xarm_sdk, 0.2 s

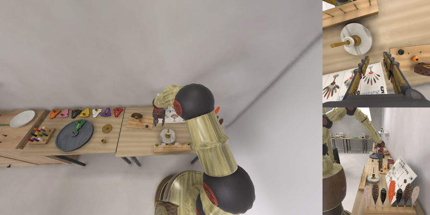R 504 305 120, 0 0 -100, -2 100 0, 47. Base. Camera 51 208 938, 61 11 -79, 17 -98 0
arm.set_servo_cartesian([503.7, 304.5, 120.2, 179.9, -0.1, -179.1])
arm.set_gripper_position(303)
base.move(0.0, 0.0, 0.0)

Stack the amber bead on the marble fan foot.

arm.set_servo_cartesian([515.8, 358.6, 113.1, 179.5, 0.0, -179.1])
